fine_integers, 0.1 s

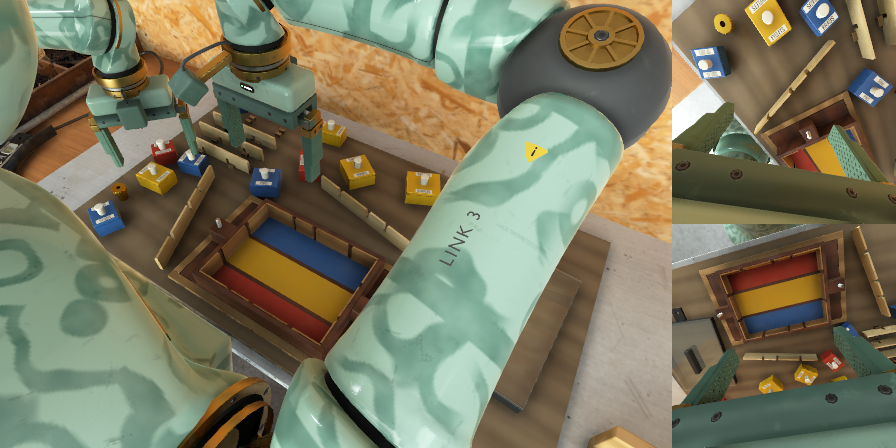R 412 14 285, 0 0 -100, 0 100 0, 110. L 398 265 178, -2 -4 -100, 73 -69 1, 110. Base. Camera 114 -270 639, 53 34 -78, 54 -84 0
41181,1411,28523,-2,-31408,15,11000,39828,26453,17812,28631,12291,-470,11000,0,0,0

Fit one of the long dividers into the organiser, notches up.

41198,1401,28556,-2,-31412,3,11000,39571,25418,17183,30050,8552,-178,11000,-7,-15,-3
